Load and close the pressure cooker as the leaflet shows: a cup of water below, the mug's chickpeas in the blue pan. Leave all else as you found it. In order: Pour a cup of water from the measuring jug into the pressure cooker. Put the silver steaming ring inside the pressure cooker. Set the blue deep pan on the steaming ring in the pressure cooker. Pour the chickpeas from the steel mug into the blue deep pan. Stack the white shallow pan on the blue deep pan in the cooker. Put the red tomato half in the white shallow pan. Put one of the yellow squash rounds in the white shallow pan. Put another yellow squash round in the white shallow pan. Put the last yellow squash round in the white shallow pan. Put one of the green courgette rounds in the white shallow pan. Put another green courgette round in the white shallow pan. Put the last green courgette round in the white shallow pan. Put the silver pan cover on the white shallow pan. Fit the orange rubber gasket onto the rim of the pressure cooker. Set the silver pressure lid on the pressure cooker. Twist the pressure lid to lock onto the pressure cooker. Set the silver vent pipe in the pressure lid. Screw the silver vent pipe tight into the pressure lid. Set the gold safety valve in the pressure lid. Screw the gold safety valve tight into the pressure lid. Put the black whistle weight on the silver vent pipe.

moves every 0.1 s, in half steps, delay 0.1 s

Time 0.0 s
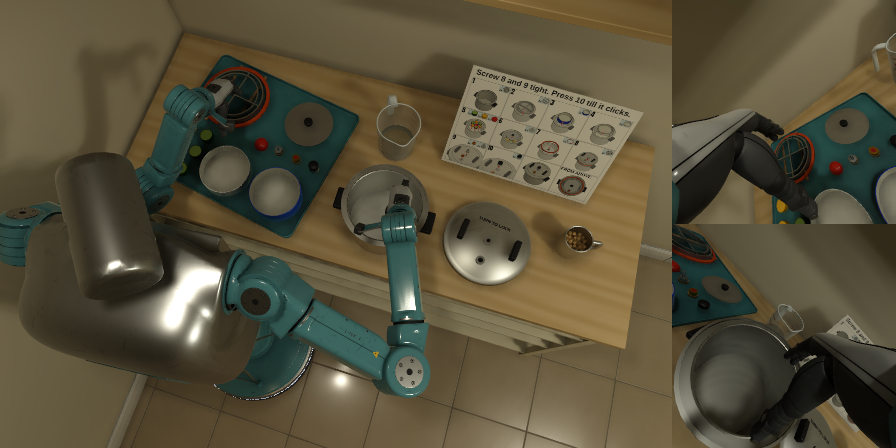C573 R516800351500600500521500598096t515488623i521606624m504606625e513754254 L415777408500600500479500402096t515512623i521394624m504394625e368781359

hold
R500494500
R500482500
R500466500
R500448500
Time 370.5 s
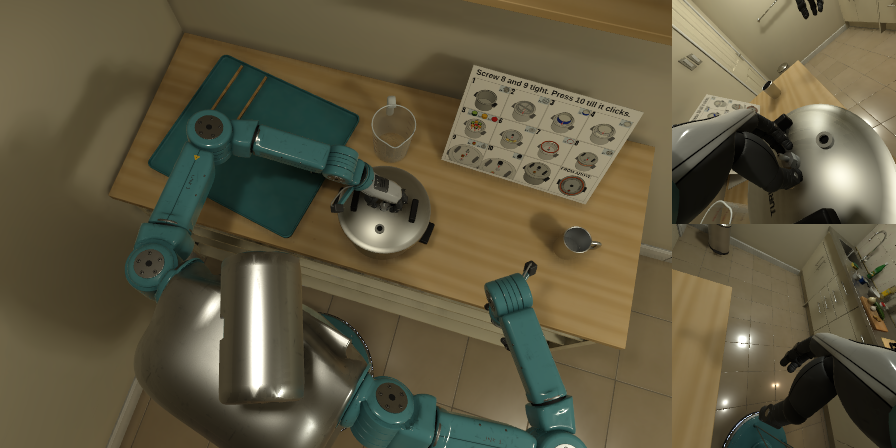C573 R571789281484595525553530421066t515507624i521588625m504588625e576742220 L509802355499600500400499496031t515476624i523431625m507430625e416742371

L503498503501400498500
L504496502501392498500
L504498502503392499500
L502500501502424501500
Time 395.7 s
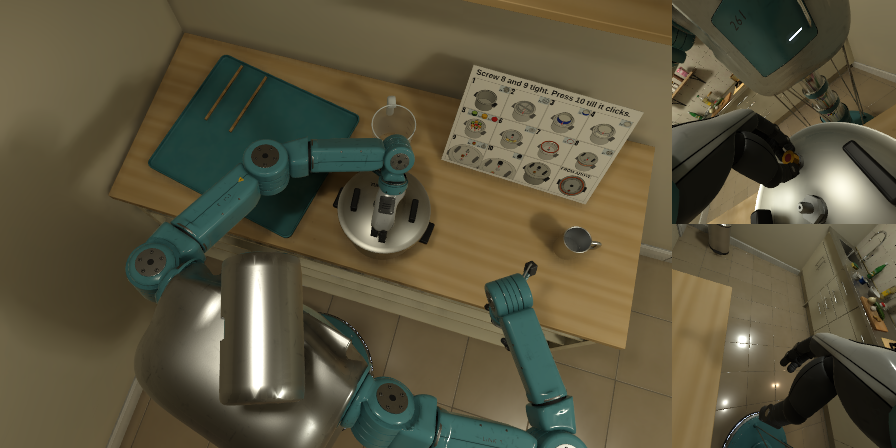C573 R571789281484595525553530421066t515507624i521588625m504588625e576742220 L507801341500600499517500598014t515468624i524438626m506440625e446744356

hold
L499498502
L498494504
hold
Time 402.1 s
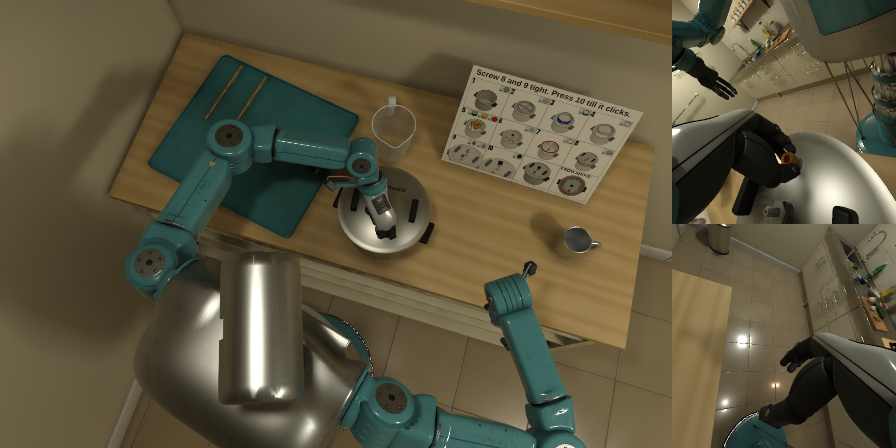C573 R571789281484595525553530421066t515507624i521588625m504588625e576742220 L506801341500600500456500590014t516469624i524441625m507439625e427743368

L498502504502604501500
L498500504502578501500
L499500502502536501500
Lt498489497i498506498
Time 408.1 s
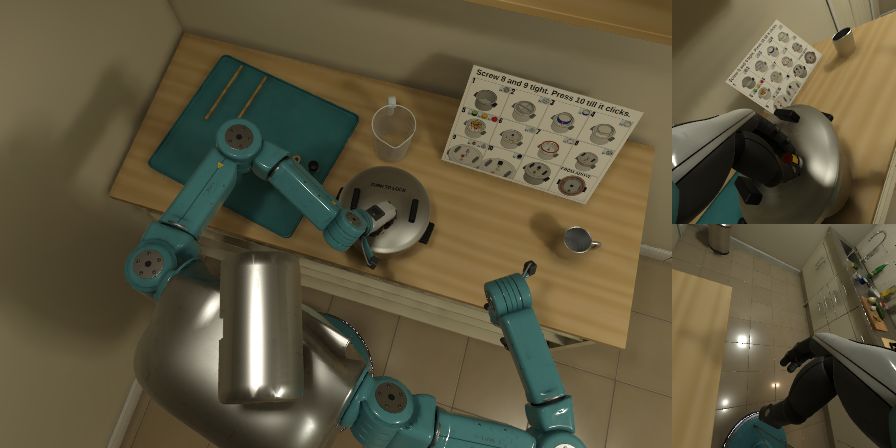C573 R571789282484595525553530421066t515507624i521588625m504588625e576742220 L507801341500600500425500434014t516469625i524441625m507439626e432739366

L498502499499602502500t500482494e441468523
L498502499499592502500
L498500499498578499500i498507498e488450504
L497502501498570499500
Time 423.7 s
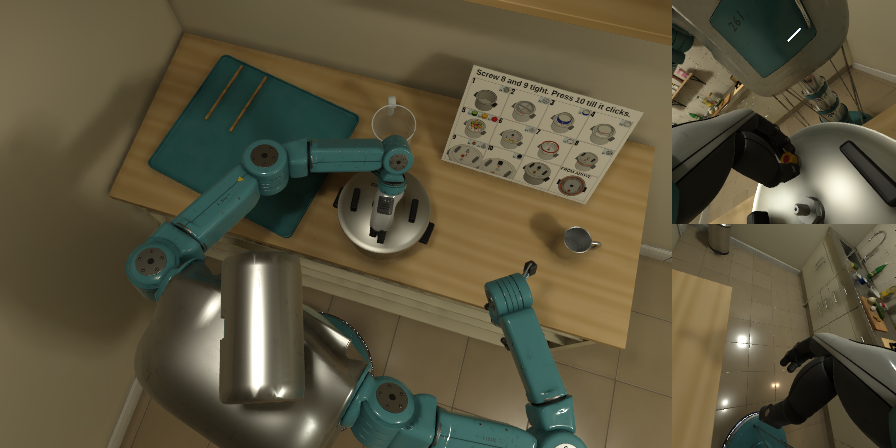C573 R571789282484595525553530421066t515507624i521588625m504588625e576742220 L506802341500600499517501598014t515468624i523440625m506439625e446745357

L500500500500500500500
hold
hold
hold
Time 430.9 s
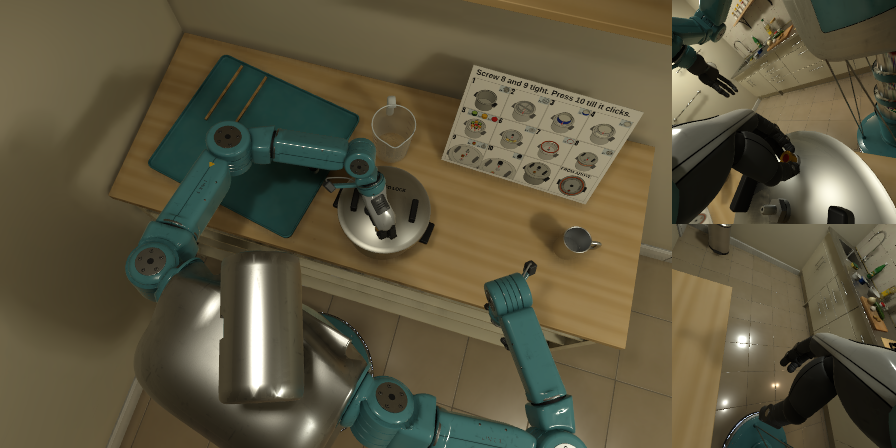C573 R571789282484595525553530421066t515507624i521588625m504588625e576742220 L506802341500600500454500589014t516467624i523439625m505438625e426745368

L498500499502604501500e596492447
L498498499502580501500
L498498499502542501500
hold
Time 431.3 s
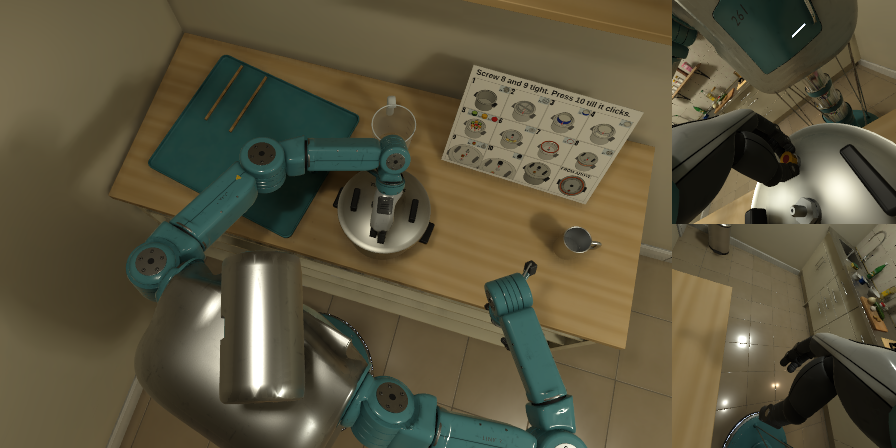C573 R571789282484595525553530421066t515507624i521588625m504588625e576742220 L506802341500600499516501599014t515468625i524440625m507438625e445745357

hold
hold
L500500500500500500500
hold
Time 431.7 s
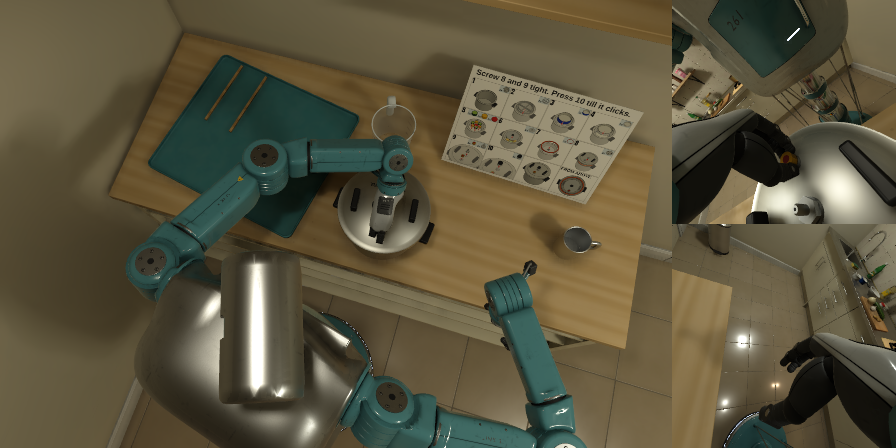C573 R571789282484595525553530421066t515507624i521588625m504588625e576742220 L506802341500600499517501598014t514468625i524441625m507438625e445745357

hold
hold
L500500500500500500500
hold
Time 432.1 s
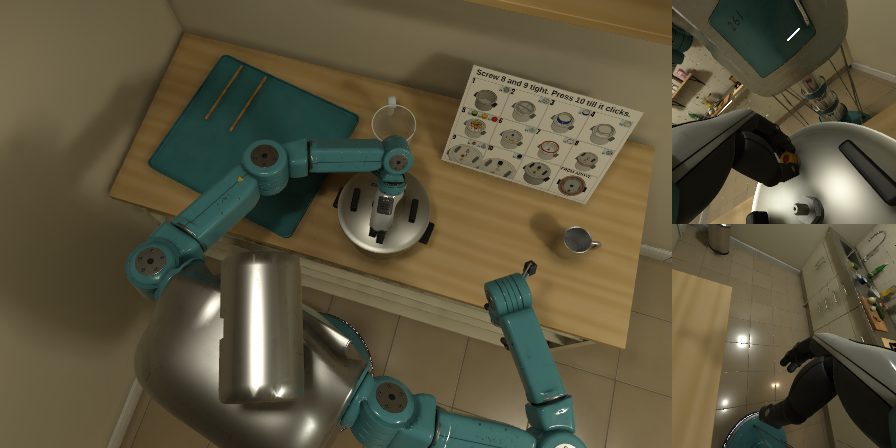C573 R571789282484595525553530421066t515507624i521588625m504588625e576742220 L506802341500600499517501598014t514468625i524441625m507438625e446745357

hold
Lt502482494
Lt501487496i499505499m500506498
L498500499502500501500t500496499i500501499m500502499
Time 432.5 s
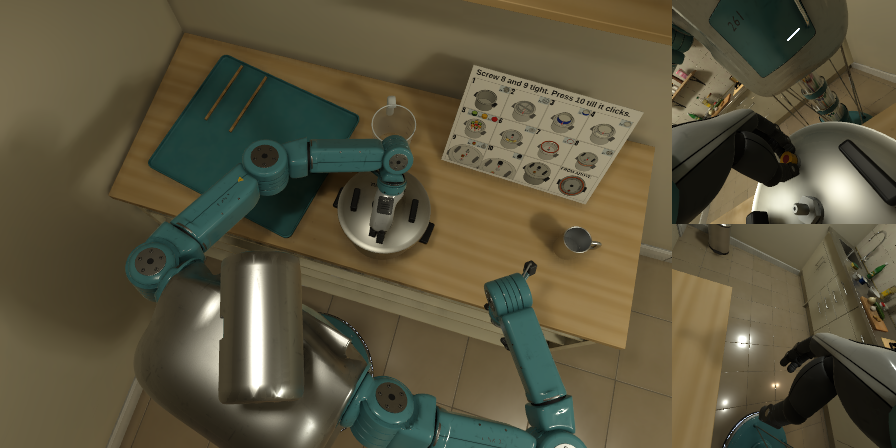C573 R571789282484595525553530421066t515507624i521588625m504588625e576742220 L506802341501600499517501598014t514468625i524440625m507438625e446745356

Lt500501500i500499500m500499500
L498500499502500501500t500501500i500499500m500499500
Lt500502500i500498500m500498500
Lt500502500i500497500m500498500
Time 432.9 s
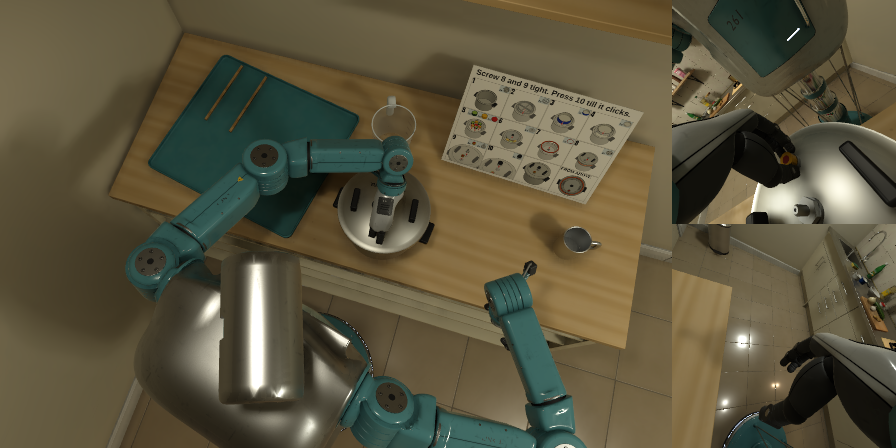C573 R571789282484595525553530421066t515507624i521588625m504588625e576742220 L506802341500600500517500598018t514470625i524439625m507436626e445745357

Lt500506500i500493500m500494500
Lt501505500
Lm500497500
Lt501501500
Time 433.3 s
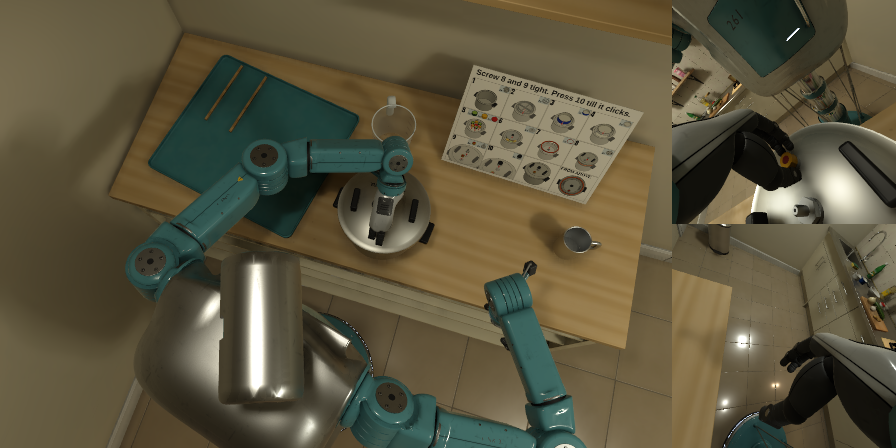C573 R571789282484595525553530421066t515507624i521588625m504588625e576742220 L506802341500600500517500598029t514475625i524433625m507431626e445745357

L500500500500490500500
L500500500500452500500
L500500500500414500500
L498500499500394500500e400502554
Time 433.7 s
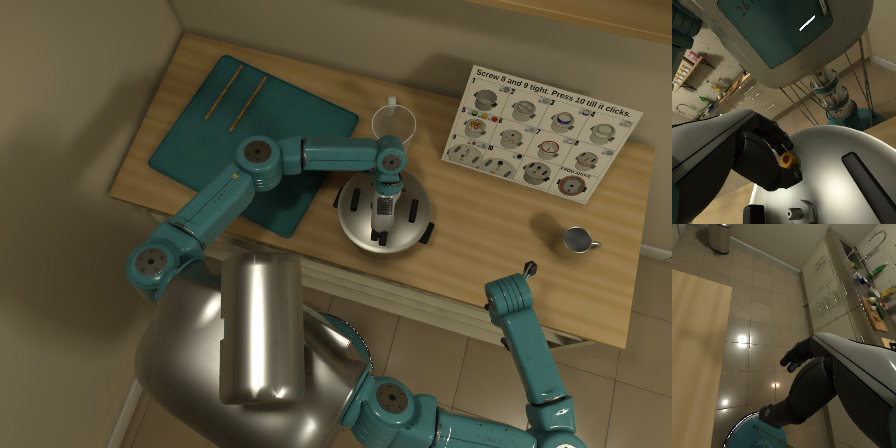C573 R571789281484595525553530421066t515507624i521588625m504588625e576742220 L506802341500600501495499600030t515476625i524432625m507431626e442746359

L499498497499392497500
L502498496499400497500
L502500496498406499500e440470525
L501500498498412499500
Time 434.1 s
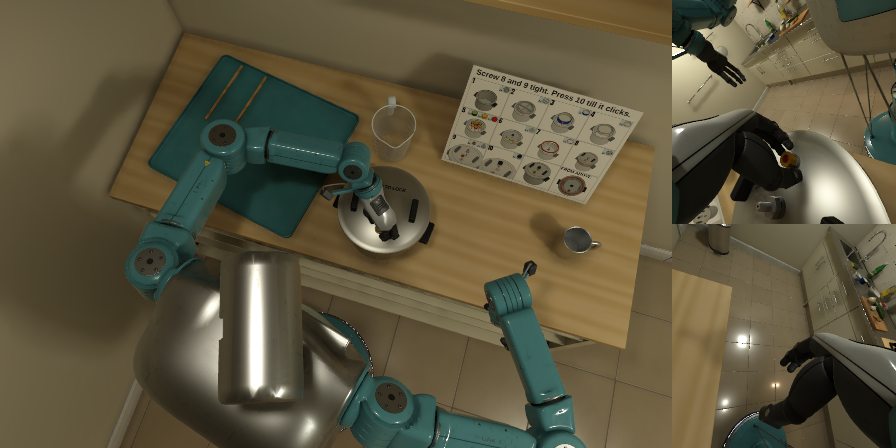C573 R571789282484595525553530421066t515507624i521588625m504588625e576742220 L506802341499600501428499570030t515476625i524432625m507431626e423745369

L499500497498418499500e468486510
L499498497498426499500e478526502
L503498499499452497500
L502500501501480498500
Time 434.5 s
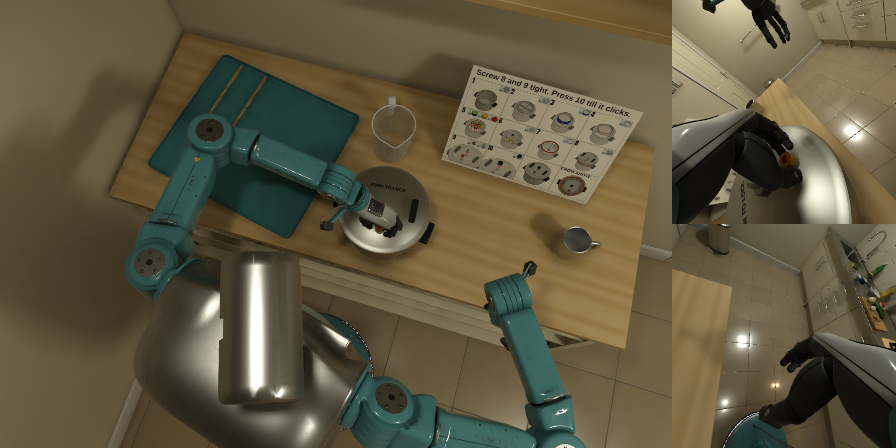C573 R571789281484595525553530421066t515507624i521588625m504588625e576742220 L506802340499600500402499521030t515476625i524432625m507431626e416743371

L502500501500496500500
L500500500
hold
Lt500495500i499502501m500503500
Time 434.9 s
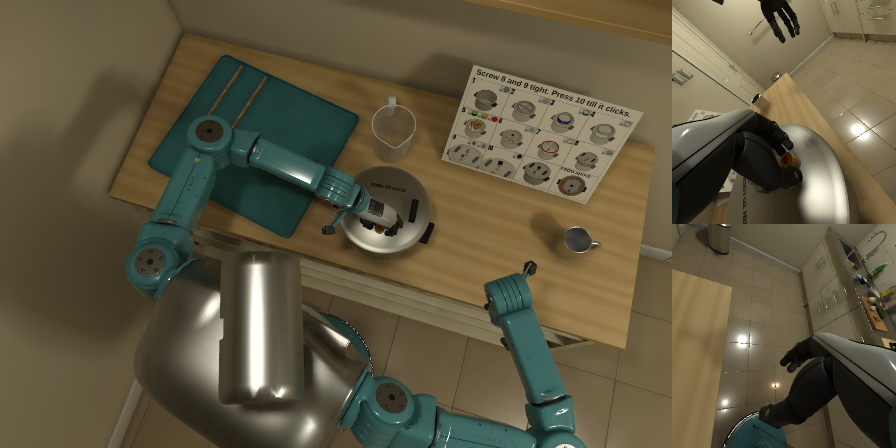C573 R571789282484595525553530421066t515507624i521588625m504588625e576742220 L506802341500600500401500517030t515476625i524432625m507431626e415744371

Lt500493500i499504501m500506500
Lt500493500i500505500
Lt500494500i500507500m500506500
Lt500494500i500507500m500501500
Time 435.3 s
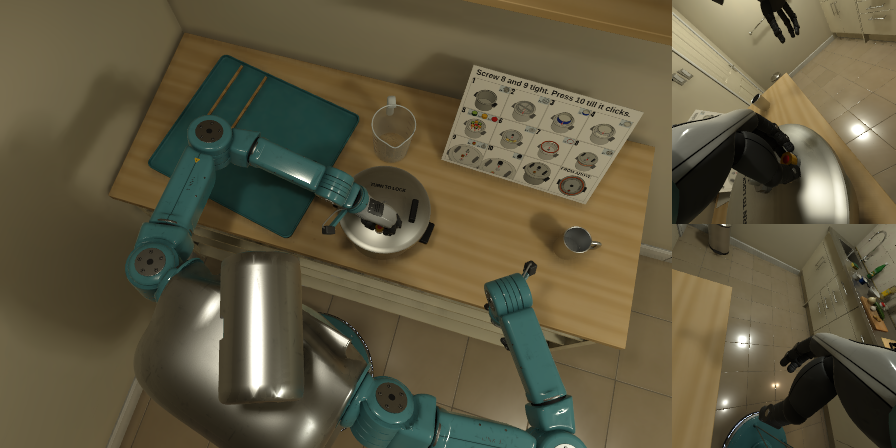C573 R571789282484595525553530421066t515507624i521588625m504588625e576742220 L506802341500600500402500517019t515470625i524436626m507436626e415744371

Lt500499499
Lt500496499i500502499m499503499
Lt501488496i499505497m499507497
Lt502480494i498508497m499511496
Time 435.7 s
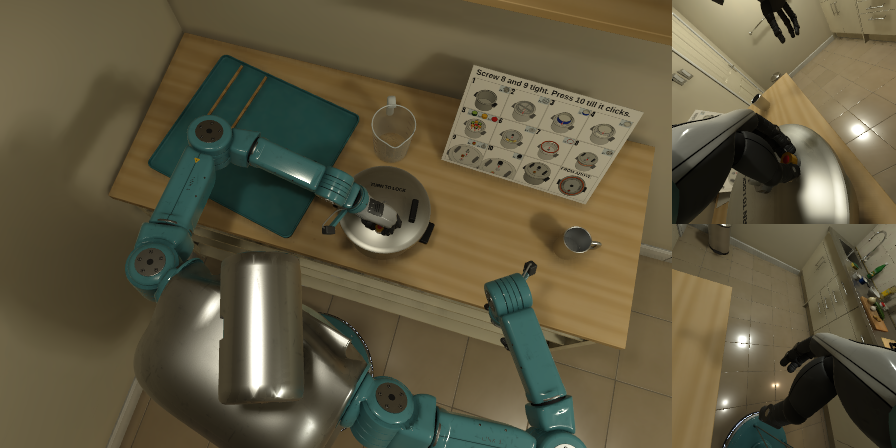C573 R571789282484595525553530421066t515507624i521588625m504588625e576742220 L506802341500600500402500517016t515469625i524440626m506436626e415744371

Lt502481494m500509496
hold
Li499508497m500509496
Lt501482494
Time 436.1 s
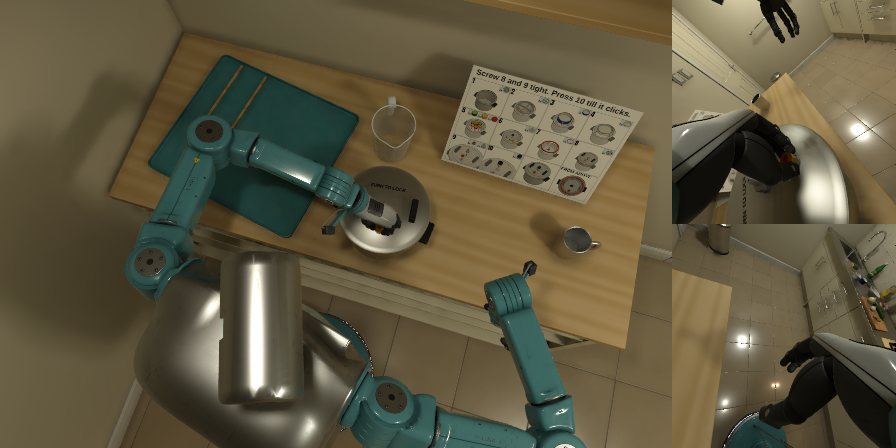C573 R571789282484595525553530421066t515507624i521588625m504588625e576742220 L506802341500600500402500517014t515467625i524441626m507437625e415744371

Lt501481493m499510496
L500500500500504500500i498508497
L500500500500524500500t502480493
L499500502500546500500
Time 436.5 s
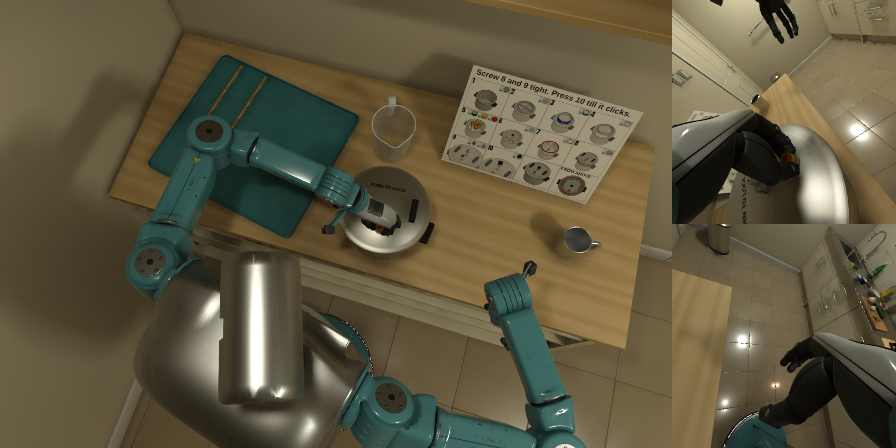C573 R571789282484595525553530421066t515507624i521588625m504588625e576742220 L506802340500600500402500520013t515467624i524441625m506437625e415744371

L500500500500552500500i498509497m500511496
L500500500500546500500t501478492i498510497
L500500500500542500500t501477491i498511496m500512495
L500500500500542500500
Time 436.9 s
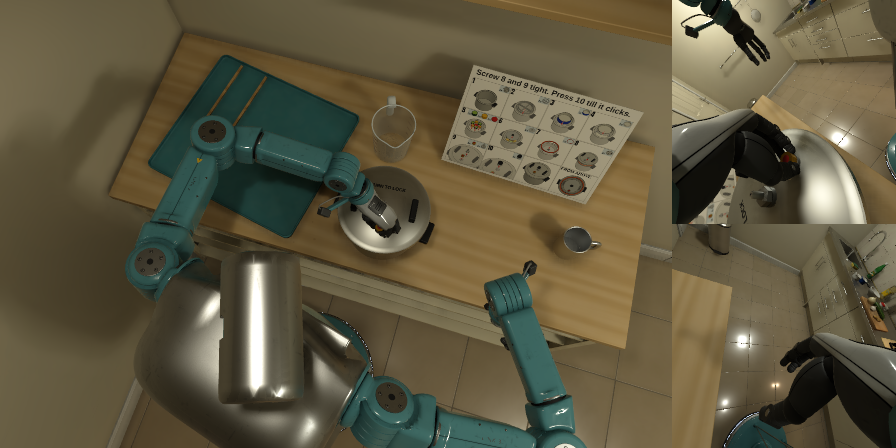C573 R571789282484595525553530421066t515507624i521588625m504588625e576742220 L506802341500600500415500552013t516467625i524441625m506438626e417744370

L500500500500542500500
L500500500500540500500
L500500500500540500500
L500500500502542501500
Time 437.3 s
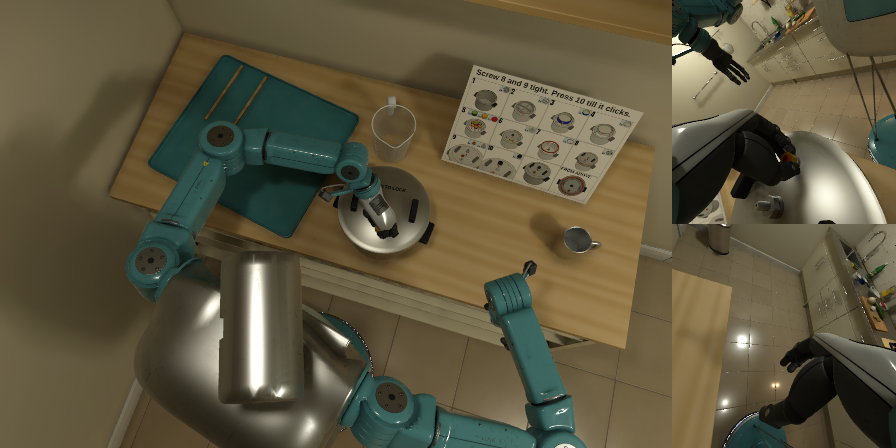C573 R571789282484595525553530421066t515507624i521588625m504588625e576742220 L506802341500600499434501575013t516467624i524441625m506438625e421747369

L500500500503542499500
L500500500500540500500t499477491
L500500500500540500500
L498500499500542500500
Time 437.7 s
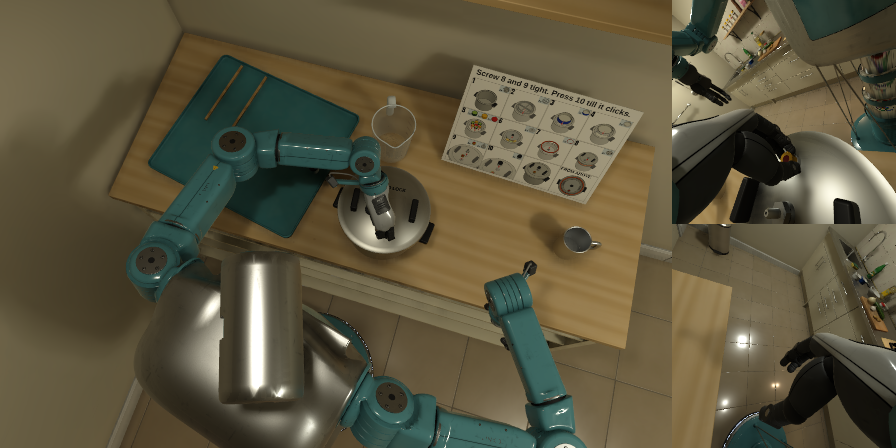C573 R571789282484595525553530421066t515507624i521588625m504588625e576742220 L506802341500600499459501591013t517467624i524441625m506438625e428748366

L498500499502542501500
L500500500502540501500
L500500500500530500500t496478492i498509497
L500500500500520500500
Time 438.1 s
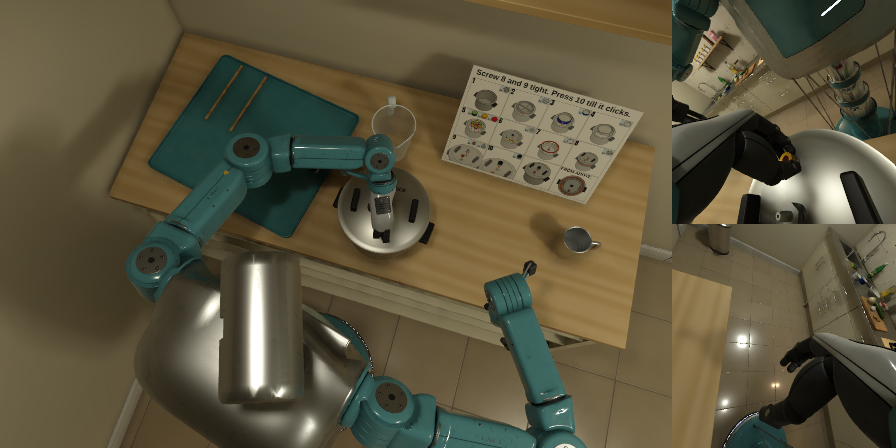C573 R571789282484595525553530421066t515507624i521588625m504588625e576742220 L506802341500600500486500599012t519466624i524442625m506439625e436748362

L500500500502514501500e516490494
L500500500502514501500t494478492m500510496
L500500500500514500500
L500500500500514500500t493478491
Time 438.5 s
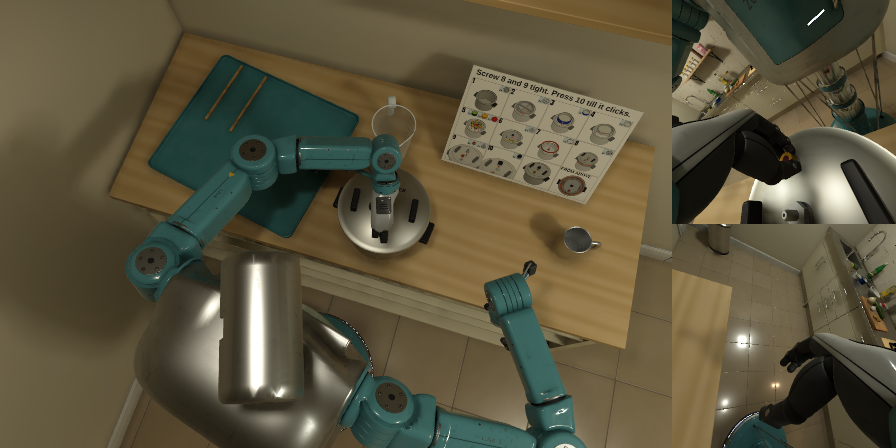C573 R571789282484595525553530421066t515507624i521588625m504588625e576742220 L506802341500600500497500600012t519466624i523441625m506438625e439747360

L500500500500514500500
L500500500500516500500
L501500498500516500500t492478491
L501500498502514501500
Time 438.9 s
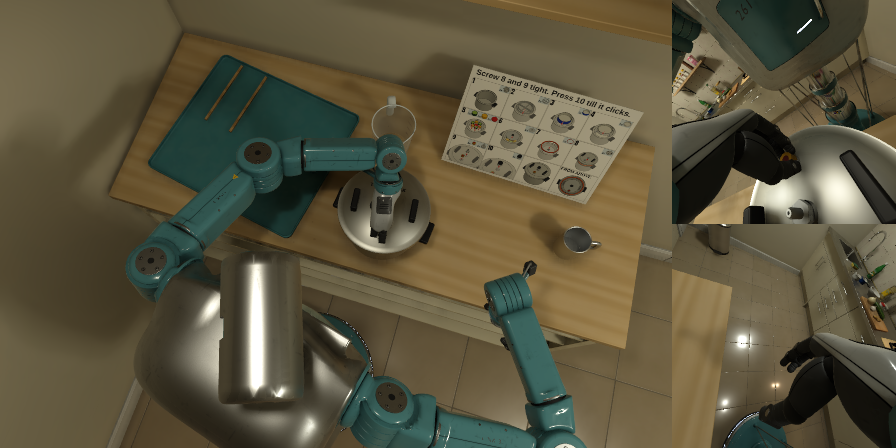C573 R571789282484595525553530421066t515507624i521588625m504588625e576742220 L506802341500600499508501600012t519466624i523441625m506438625e443747358

L501500498502514501500t491478491
L501500498500514500500
L500500500500496500500
L503500499t490479491i499507497m500512495
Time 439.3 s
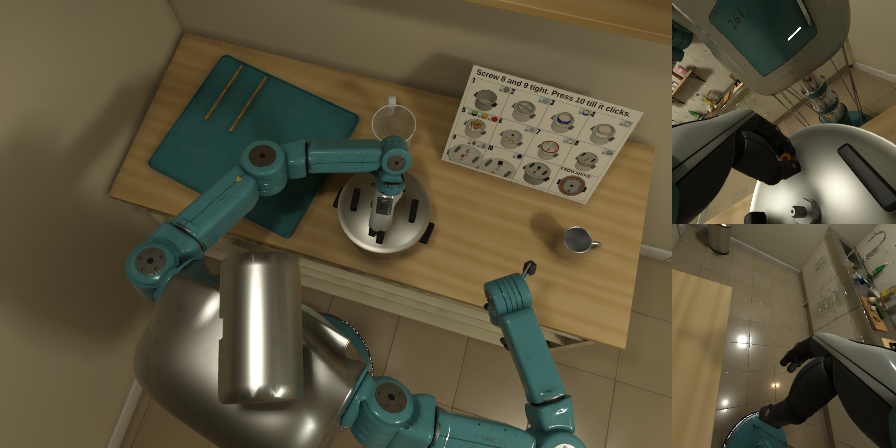C573 R571789282484595525553530421066t515507624i521588625m504588625e576742220 L506802341500600500515500599011t518466624i523443625m506438626e445747357

hold
hold
hold
L510498498t494486495i499504499m500508497
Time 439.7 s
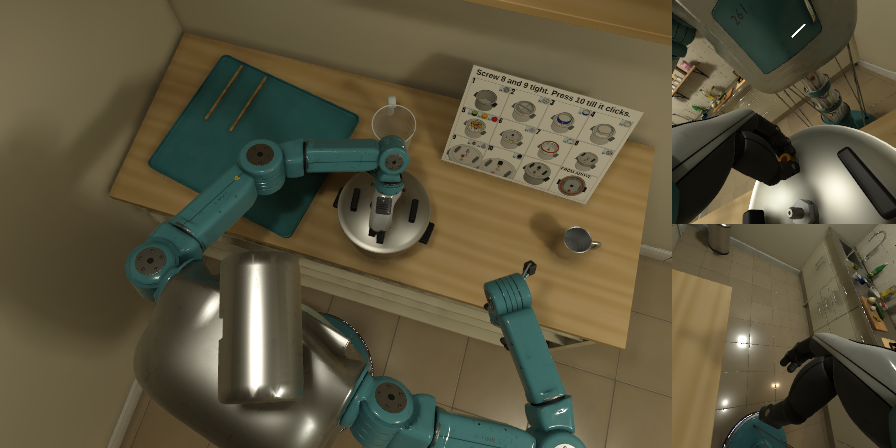C573 R571789282484595525553530421066t515507624i521588625m504588625e576742220 L505802341500600500511500599011t517466624i523444624m506437626e443747358

L513498495499494497500t498497499i500501500m500502499
L513498495499468497500t500501500i500499500m500499500
L507500499501438498500t500502500i500499500m500499500
L502500501500422500500t499502500i500498500m500499500e424506542
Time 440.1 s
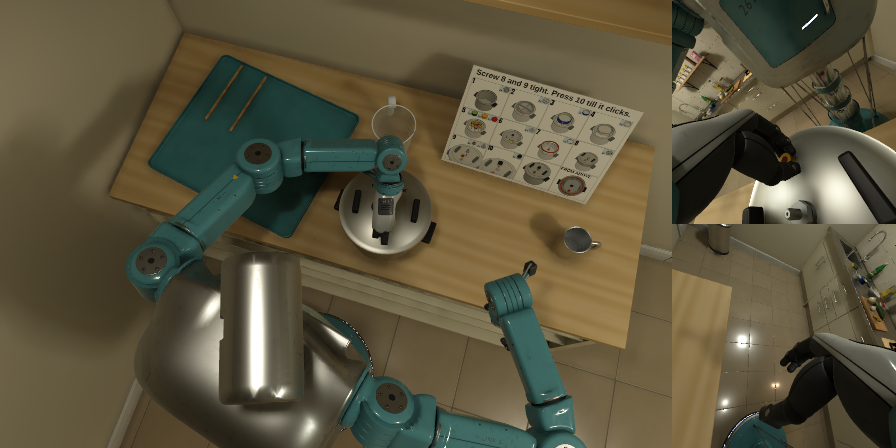C573 R571789281484595525553530421066t515507624i521588625m504588625e576742220 L507802341500600500496500600014t517468625i524442625m506435626e442748359

L501498503498422499500t499502500i500498500m500498500
L501498503498448499500t499506500i500492500m500494499
Lt499506500i500490500m500494499
Li499490500m500496499
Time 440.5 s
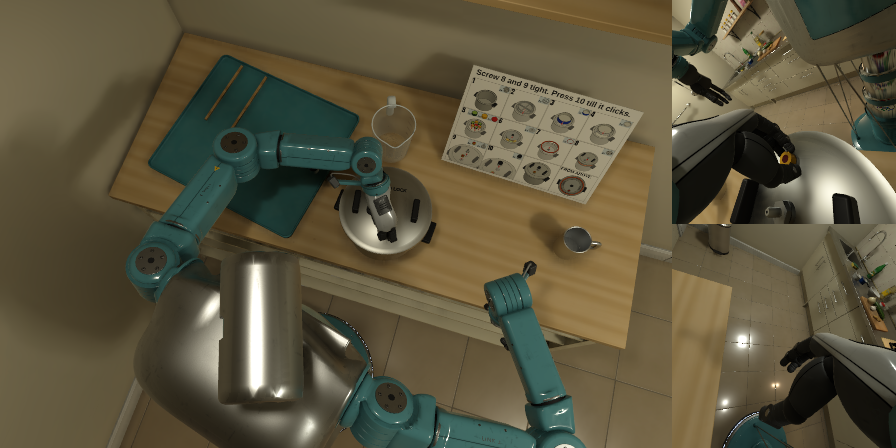C573 R571789281484595525553530421066t515507624i521588625m504588625e576742220 L507802341500600500454500589023t516472625i524436625m506431626e429748366

Li500495500m500501500
L500500500t499495500i500503500m501503500
Lt499494500i500504500m501505500
Li500504500m500505500
